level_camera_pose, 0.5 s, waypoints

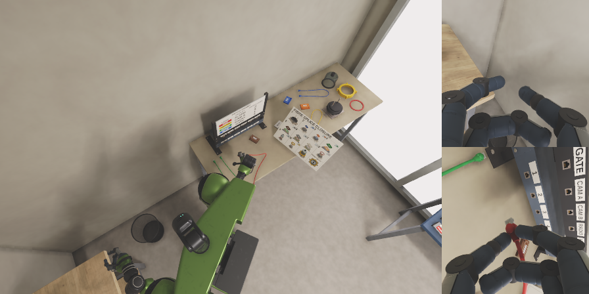R 72 1559 703, -19 62 76, -6 -78 62, 0, tips 0 -14 147, 12 8 143, -12 -22 97. L -649 1347 41, -88 39 28, 18 -27 94, 0, tips 0 13 145, 12 -21 147, -12 21 97. Base. Camera 2552, -4 89 45, 100 5 0
R518890426481562576494422562000t500500500i500500500m500500500 L338837260412539528518473594000t500500500i500500500m500500500 B500500500

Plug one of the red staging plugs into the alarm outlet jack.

R521890426490562578506423563000t500514495i500478487m500500499 L337837260412539528518472594000i500500501 B499500500
